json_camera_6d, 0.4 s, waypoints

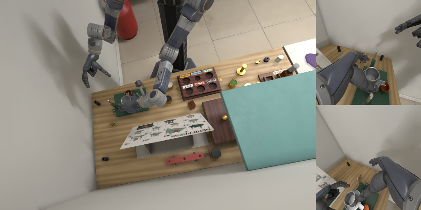R -309 -128 871, 41 81 42, -89 45 0, 96, tips 12 -15 122, 22 110 122, 4 110 125, -10 42 56, -22 42 51. L -176 -26 942, -39 -26 88, 76 -63 15, 86, tips 15 4 125, 24 -97 125, 6 -98 125, -10 -40 66, -21 -39 60. Base. Camera 999, -16 -31 -94
{"right": {"position": [-0.309, -0.128, 0.871], "rotation": [0.186, 0.380, -0.906, -0.895, 0.447, 0.003], "gripper": 0.096, "thumb": [0.012, -0.015, 0.122], "index": [0.022, 0.110, 0.122], "middle": [0.004, 0.110, 0.125], "ring": [-0.010, 0.042, 0.056], "little": [-0.022, 0.042, 0.051]}, "left": {"position": [-0.176, -0.026, 0.942], "rotation": [-0.517, -0.733, -0.442, 0.762, -0.629, 0.152], "gripper": 0.086, "thumb": [0.015, 0.004, 0.125], "index": [0.024, -0.097, 0.125], "middle": [0.006, -0.098, 0.125], "ring": [-0.010, -0.040, 0.066], "little": [-0.021, -0.039, 0.060]}, "base": [0.000, 0.000, 0.000]}

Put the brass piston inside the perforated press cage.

{"right": {"position": [-0.309, -0.128, 0.871], "rotation": [0.187, 0.380, -0.906, -0.895, 0.447, 0.003], "gripper": 0.096, "thumb": [0.012, -0.015, 0.122], "index": [0.022, 0.110, 0.122], "middle": [0.004, 0.110, 0.125], "ring": [-0.010, 0.042, 0.056], "little": [-0.022, 0.042, 0.051]}, "left": {"position": [-0.176, -0.025, 0.933], "rotation": [-0.516, -0.733, -0.443, 0.763, -0.628, 0.153], "gripper": 0.086, "thumb": [0.015, 0.004, 0.124], "index": [0.024, -0.097, 0.125], "middle": [0.006, -0.098, 0.125], "ring": [-0.010, -0.040, 0.066], "little": [-0.021, -0.039, 0.060]}, "base": [0.000, 0.000, 0.000]}
